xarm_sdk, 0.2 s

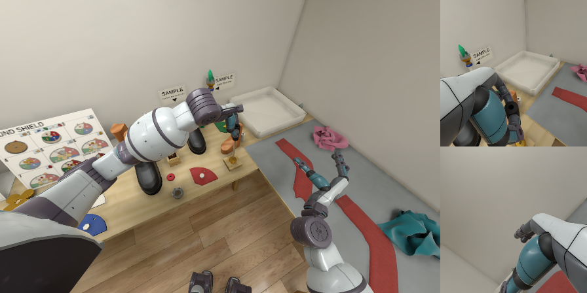R 528 -273 1034, 96 27 2, 27 -96 11, 119, tips 21 -14 152, 30 130 154, 6 130 155. L 621 38 1030, 4 -39 -92, -100 -9 0, 12, tips 25 -35 134, 26 -78 135, 9 -56 78. Base. Camera 149 15 1501, 61 12 -78, 20 -98 0
right.set_servo_cartesian([527.6, -273.0, 1033.8, 78.0, -83.4, 117.9])
right.set_gripper_position(850)
right.move_thumb(21.3, -13.5, 151.9)
right.move_index(29.9, 129.6, 153.6)
right.move_middle(5.7, 130.3, 154.5)
left.set_servo_cartesian([621.2, 37.9, 1029.7, -179.8, -23.3, -84.6])
left.set_gripper_position(87)
left.move_thumb(25.4, -34.5, 133.7)
left.move_index(26.2, -77.8, 134.9)
left.move_middle(9.1, -56.3, 78.3)
base.move(0.0, 0.0, 0.0)

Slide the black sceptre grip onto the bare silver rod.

right.set_servo_cartesian([527.6, -273.0, 1033.6, 78.1, -83.4, 117.8])
right.move_thumb(21.3, -13.4, 152.0)
right.move_index(30.0, 129.5, 153.6)
left.set_servo_cartesian([621.2, 37.9, 1008.7, -179.8, -23.3, -84.6])
left.set_gripper_position(0)
left.move_thumb(25.5, -41.9, 131.4)
left.move_index(27.7, -69.0, 130.5)
left.move_middle(9.1, -56.4, 78.3)
base.move(0.1, 0.0, 0.0)
